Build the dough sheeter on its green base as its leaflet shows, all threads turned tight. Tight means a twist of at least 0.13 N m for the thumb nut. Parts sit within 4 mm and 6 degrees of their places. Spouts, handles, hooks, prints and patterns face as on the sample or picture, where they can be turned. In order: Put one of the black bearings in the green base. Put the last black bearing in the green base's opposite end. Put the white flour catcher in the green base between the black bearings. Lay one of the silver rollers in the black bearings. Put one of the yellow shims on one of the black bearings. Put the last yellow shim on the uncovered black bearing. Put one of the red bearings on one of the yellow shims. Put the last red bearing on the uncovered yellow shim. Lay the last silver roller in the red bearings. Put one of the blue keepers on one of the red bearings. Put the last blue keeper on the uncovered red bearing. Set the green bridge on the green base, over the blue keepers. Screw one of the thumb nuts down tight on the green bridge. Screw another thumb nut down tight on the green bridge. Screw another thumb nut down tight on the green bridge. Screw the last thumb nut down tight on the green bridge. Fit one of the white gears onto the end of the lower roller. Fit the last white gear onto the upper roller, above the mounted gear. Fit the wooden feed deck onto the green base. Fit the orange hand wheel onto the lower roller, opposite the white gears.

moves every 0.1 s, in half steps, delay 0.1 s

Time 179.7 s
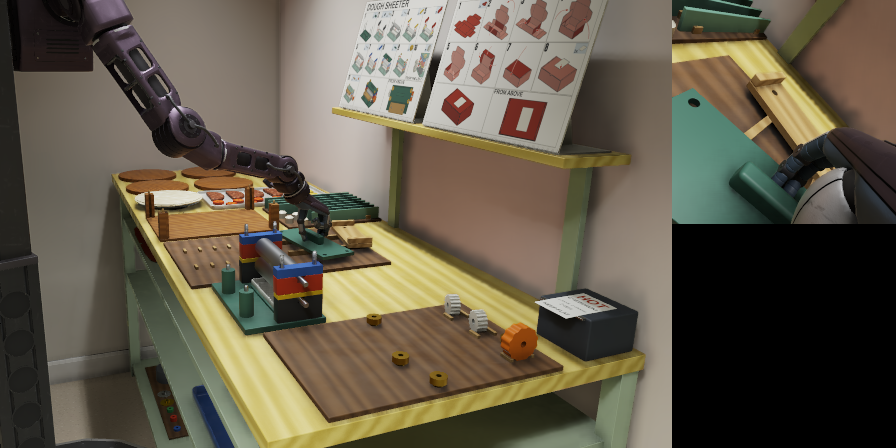C515 R485612629500600500585500553029t513519604i520560605m506560605r492534555l482533550e417544577

Rt500504500i500495500m500495500
Rt500503500i500495500m500495500
Rt500503500i500495500m500495500
Rt500503500i500494500m500495500
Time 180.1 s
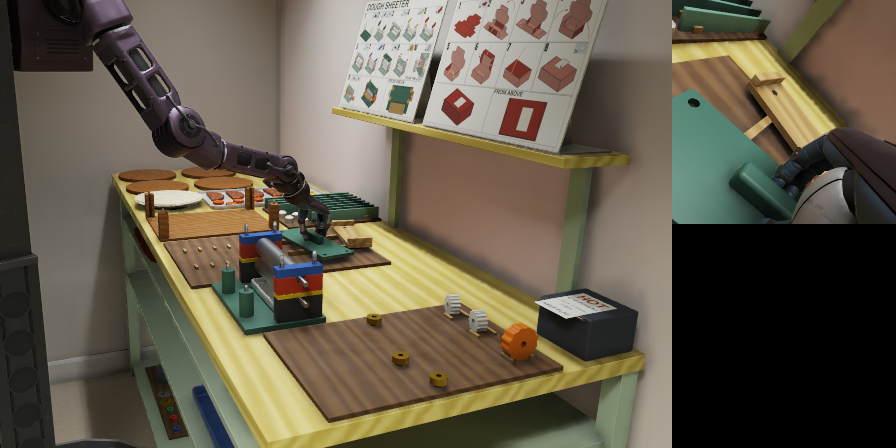C515 R485612629500600500585500553018t513523604i520553606m506553605r492534555l482533550e417544577

Rt500504500i500494500m500501500
Rt500502499i500498499m500498499
R497500500t501509498i499496498m499495498r500500499l500500499
Rt501515495i498493497m499492497r500500497l501500498
R497490500t502517495i498491497m499492497
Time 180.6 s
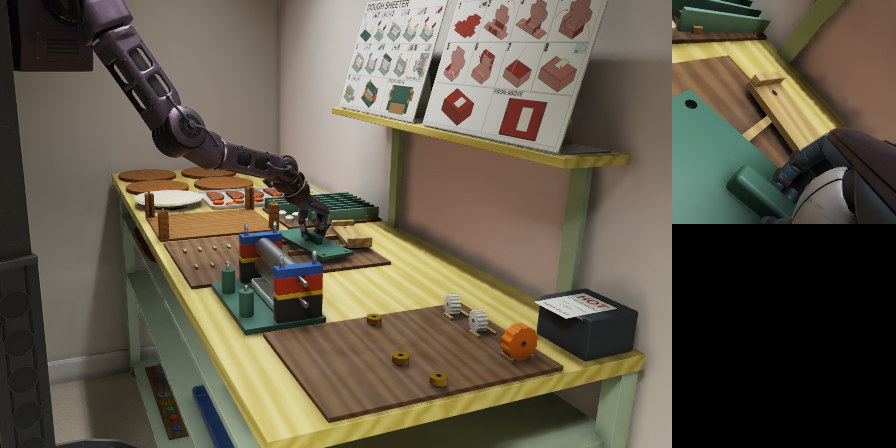C515 R485612629500600500585500553013t513525604i520550606m505551605r492534555l482533550e417544577

R497474500t502517494i498491497m500492497l501501498
R496454489t502517494r500500498l501500498
R492436464500502500500i499490496r500500498l500500498
R487426436500504500500m499491496r500500498l500500498
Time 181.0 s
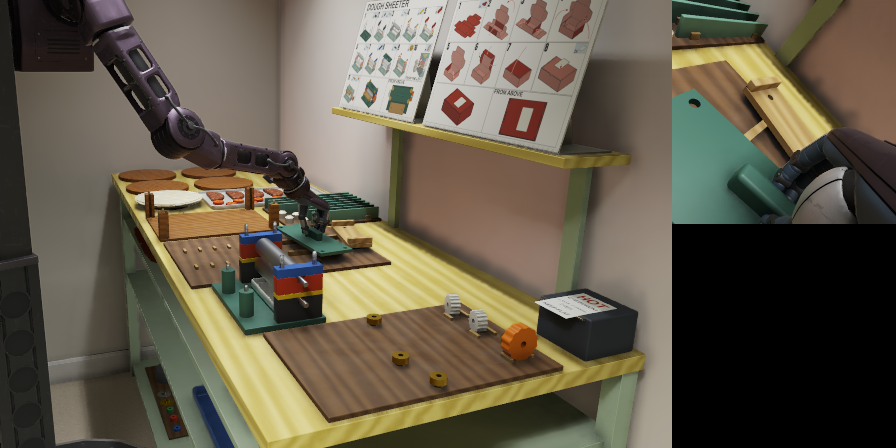C515 R485608628500600500585500553012t513526604i519550606m505550605r492534552l483533547e417544574

R483428416501504499500
R481434403500504500500r500500498l500500498
R481438403500504500500
R483438405500504500500
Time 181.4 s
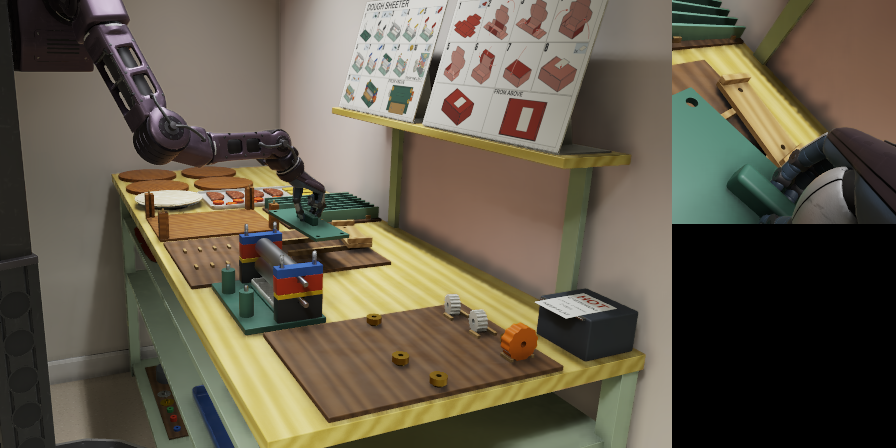C515 R482594612500600500586500551011t513526604i521550605m505550605r492533550l482533545e413543554

R483440405500504500500i498491497r500501498l500501499
R481440403500506500500
R481438403
R481440403500504500500
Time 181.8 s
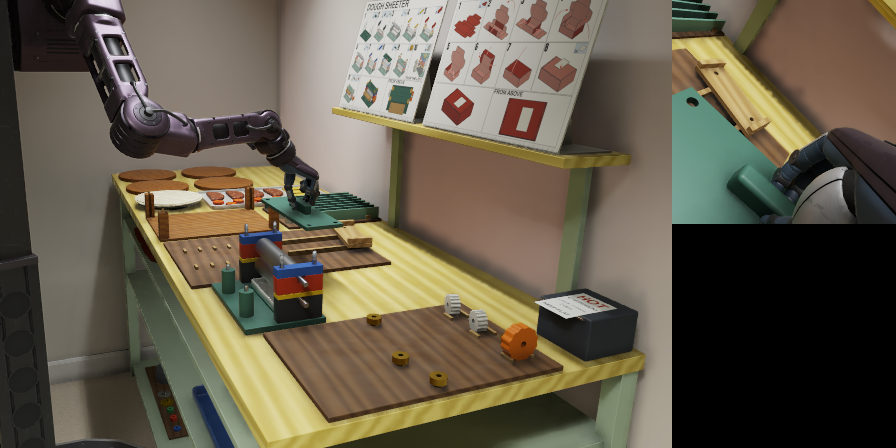C515 R479582591500600501588499548011t513526604i521550605m505550605r492534548l482534543e408536535

R483446402499506501500
R481460398499506501500
R481478392499506499500
R482496391
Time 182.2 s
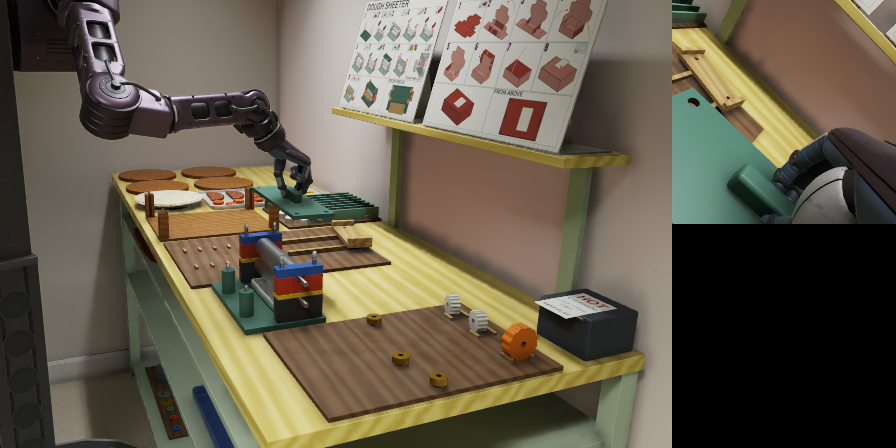C515 R475572570500600501589500545011t513526604i520550605m505550605r492534548l482534543e401525519

R481510395500504500500
R485512412499506501500
R489510440
R494504468
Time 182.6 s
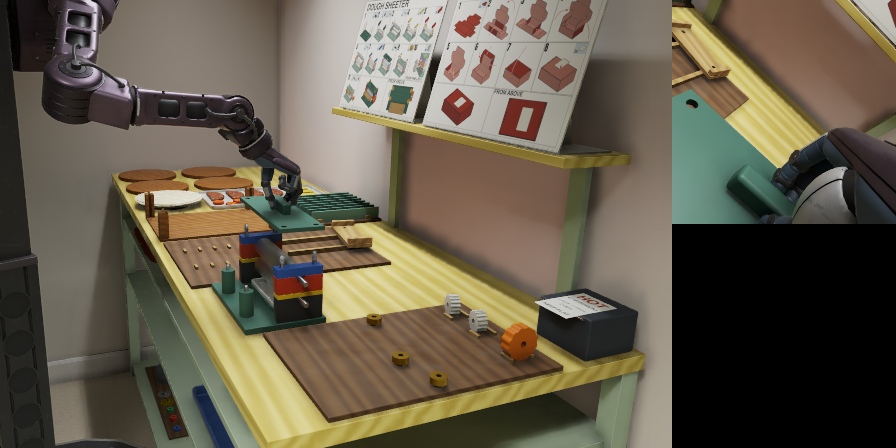C515 R472573548500600501591500542011t513526604i520550605m505550605r492534548l482534543e391519511

R496500489
hold
Rt500517494r500501499l500501500
hold
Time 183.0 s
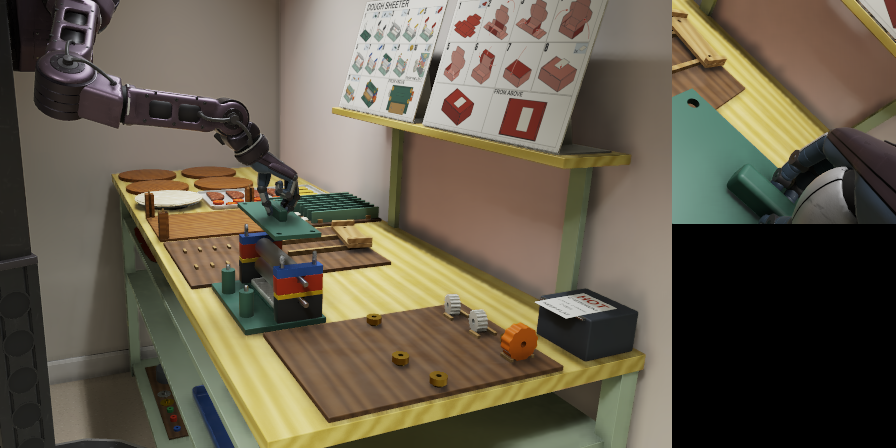C515 R471574544500600500591500541011t513526604i520550605m505550605r492534548l482534543e389518510

hold
hold
R499496504
R500496506
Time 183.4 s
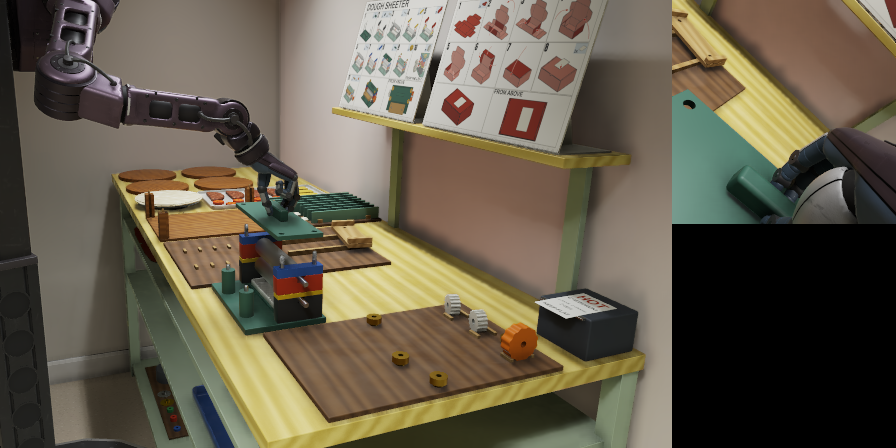C515 R471574544500600500591500541011t512526604i520550605m505550605r492535547l482535543e389518510

hold
hold
hold
R499506501500502497500
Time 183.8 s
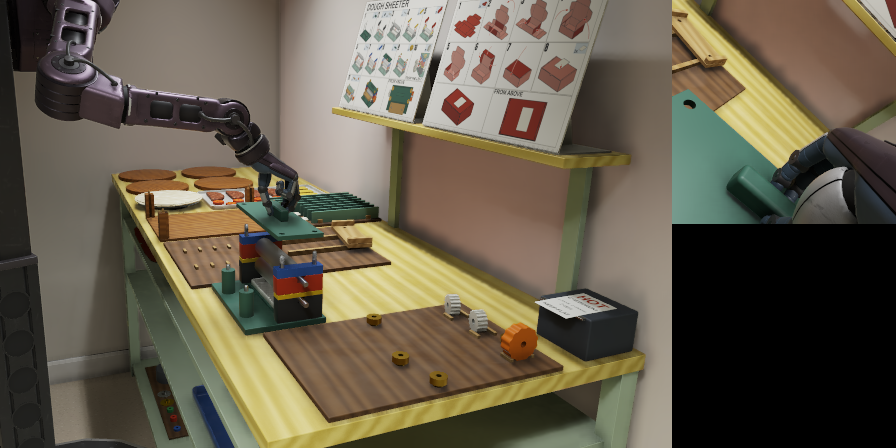C515 R471574544500600500591500541011t512526604i520550605m505550605r492535547l482535543e389518510

R500518503
R499524504498504496500
R499522504
R499512504500502497500
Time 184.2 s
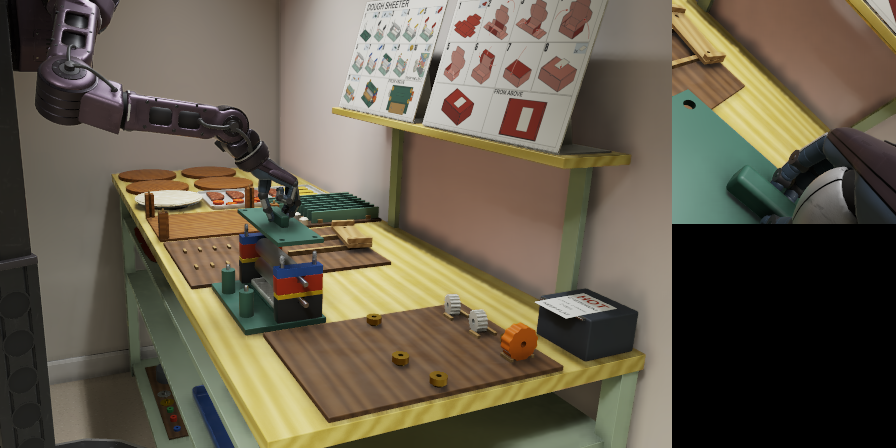C515 R472578544502600500592498540011t512526604i520550605m505550605r492535547l482535543e388520511

R500502503
hold
hold
Rt502517494i498490496m500491495r499501500
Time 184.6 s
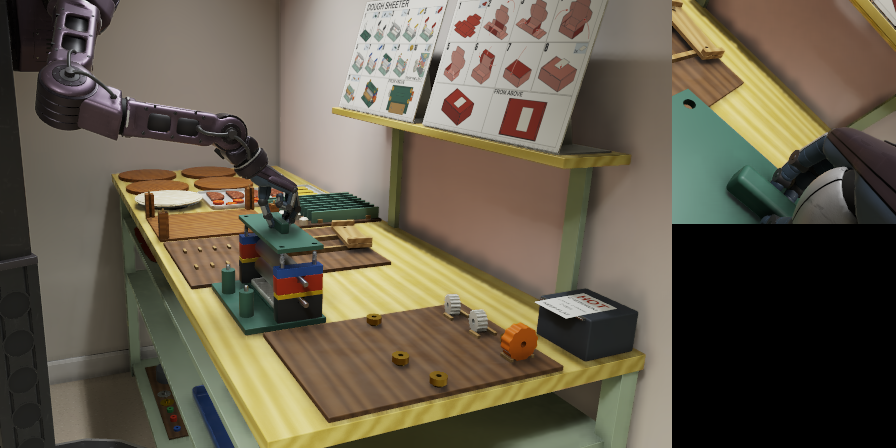C515 R472580544503600500592497539011t512526604i520550605m505550605r492535547l482535543e388522512

R499498504
R499502504
R499504504
R499504501
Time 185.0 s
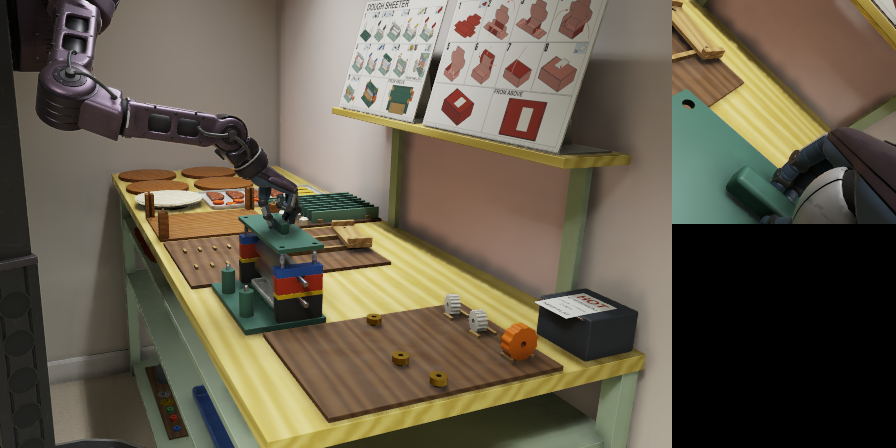C515 R472581544503600500592497539011t512525604i520549605m505550605r491536547l482535543e388522513

R499504501
R497504503
R499504504
R499502504
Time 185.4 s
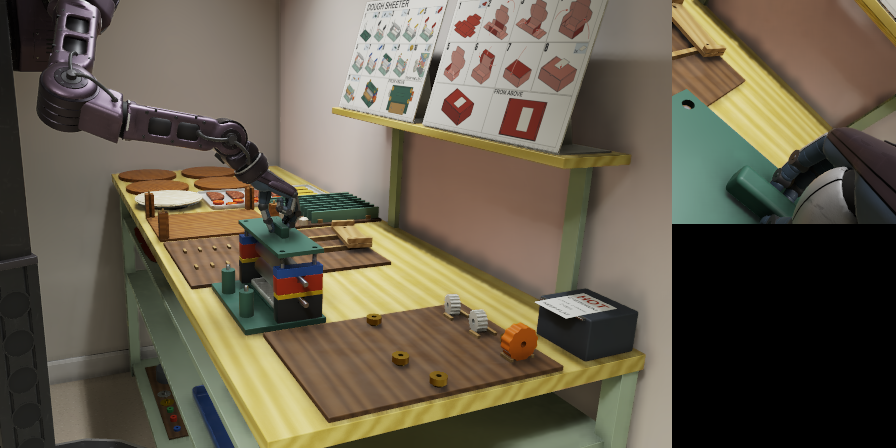C515 R472583544503600500592497539011t512525604i520549605m505550605r491536547l482535543e388523513

R499500501
hold
hold
R499494504
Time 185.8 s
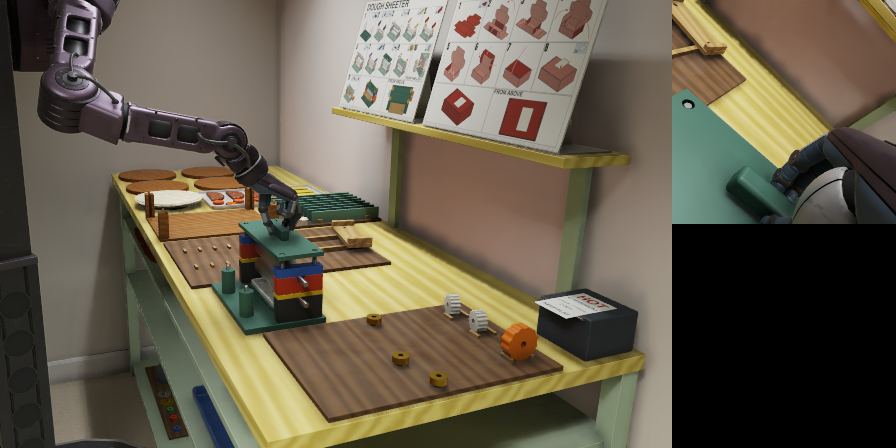C515 R472584544503600500592497539011t512525604i520549605m505550605r491536547l482535543e388523513

R499496504
R499502504499500501500
R500508503
R500512503
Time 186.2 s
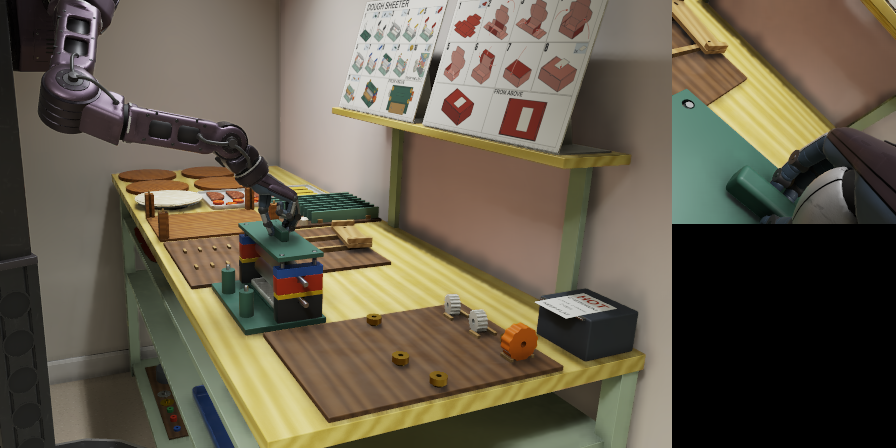C515 R472585544502600499592498539011t512525604i520549605m505550605r491536547l482535543e389523514

R500512503
R497510503499502501500
R497506503
Rt503517494
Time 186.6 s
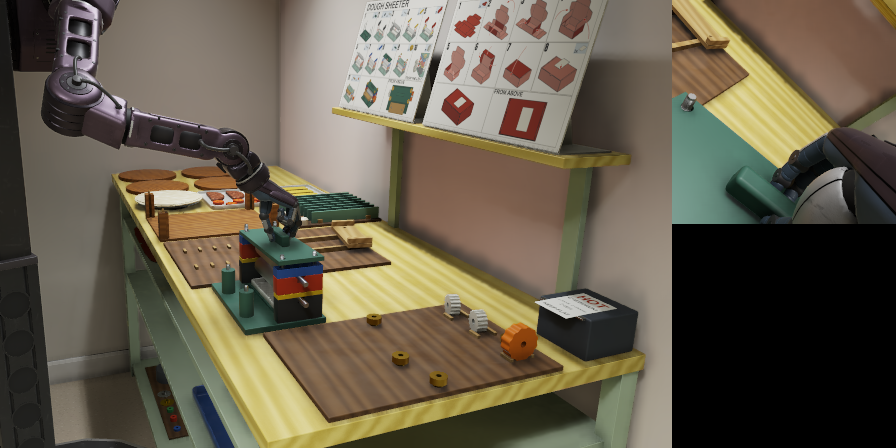C515 R472587544502600499592499538011t512525604i520549605m505550605r491536547l482535543e389525515

hold
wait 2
R497498503t501509497i499495498m500496498
Rt499500500i500499500m500499500
Rt500498500i500502500m500502500
